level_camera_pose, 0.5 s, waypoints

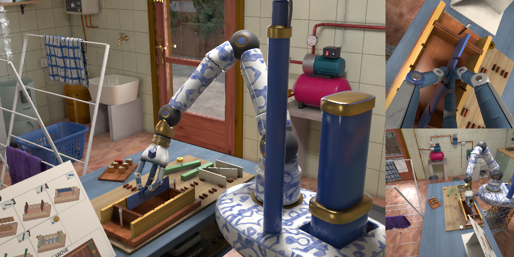R -168 671 1337, -33 85 -41, -79 -1 62, 0, tips 0 -10 146, 5 4 145, -6 4 145. Base. Camera 785, -1 33 94, 100 2 0
R458668584467585459421499562000t500500500i500500500m500500500 B500500500

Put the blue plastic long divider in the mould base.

R458669584467585459421499562011t500517490i480488485m520488485
